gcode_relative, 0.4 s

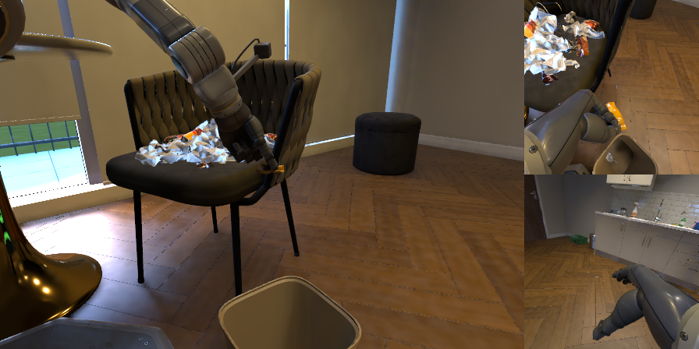R 468 -191 795, 54 -12 -83, 19 -95 25, 96, tips 15 -12 123, 21 106 124, 4 106 125, -13 107 122, -28 104 102. L 489 86 509, 28 -51 -81, -51 -80 33, 0, tips 18 -36 125, 17 -50 125, 6 -45 64, -10 -43 57, -22 -42 51. Camera 135 -367 678, 56 77 -31, 80 -60 -2

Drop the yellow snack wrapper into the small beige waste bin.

T1 G91 G1 X-0.1 Y-0.4 Z0.0
T2 G91 G1 X-27.3 Y-63.7 Z-66.4 A-1.0 B3.1 C-3.6 S0.0
T2 M100 (thumb) 0.1 -4.8 -1.9
T2 M100 (index) 0.4 3.9 -1.6
T2 M100 (middle) 0.0 0.0 -1.1
